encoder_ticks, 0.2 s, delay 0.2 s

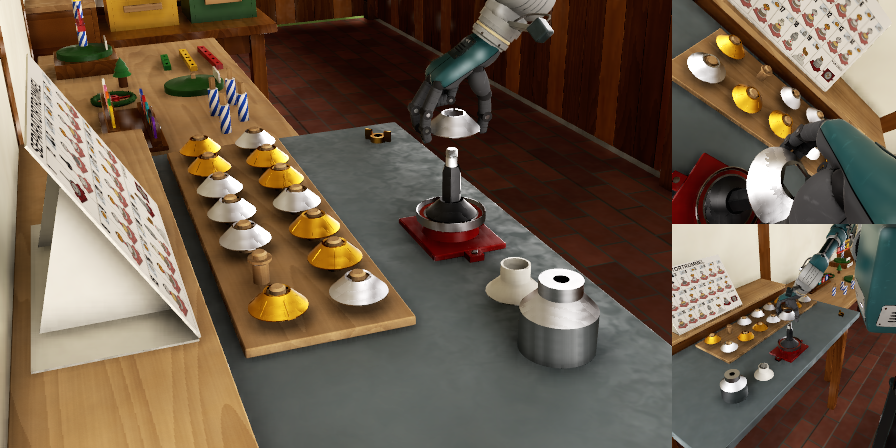R joints 10 98 -55 142 17 -70 107, 307 -353 182, -6 -7 -100, 83 -56 -1, 72, tips 15 2 124, 24 91 125, 6 88 125, -10 41 64, -21 39 59. Torso joints 825. Base. Camera 1335 397 615, -65 -63 -42, -68 73 -4
2167,3163,1426,3669,2247,1252,3271,72,15,2,124,24,91,125,6,88,125,-10,41,64,-21,39,59,825,0,0,2048

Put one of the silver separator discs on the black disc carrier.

2172,3154,1428,3667,2275,1208,3308,70,14,3,124,24,89,126,6,87,125,-10,41,64,-21,39,59,825,0,0,2048
